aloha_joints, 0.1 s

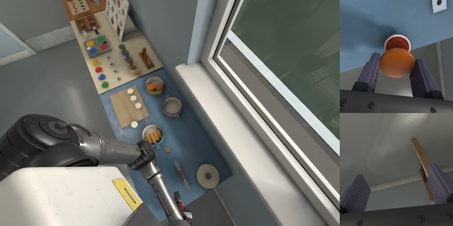R joints -36 29 -95 92 -41 -72 135, -289 -110 41, 0 0 -100, 42 91 0, 94. L joints 16 -6 -101 90 14 -98 -34, 86 -145 69, 7 7 -99, 70 -72 0, 50. Torso joints 555. Base. Head 46 69. Camera 198 41 878, 25 26 -93, 72 -69 0
[0.276, -0.110, -1.765, 1.564, 0.236, -1.703, -0.588, 0.54, -0.634, 0.500, -1.653, 1.608, -0.714, -1.260, 2.362, 1.00, 0.555, 0.000, 0.000, 0.000, 0.809, 1.201]

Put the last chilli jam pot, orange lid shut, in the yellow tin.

[0.276, -0.111, -1.768, 1.560, 0.232, -1.707, -0.587, 0.43, -0.634, 0.500, -1.654, 1.608, -0.714, -1.260, 2.362, 1.00, 0.555, 0.000, 0.000, 0.000, 0.809, 1.201]
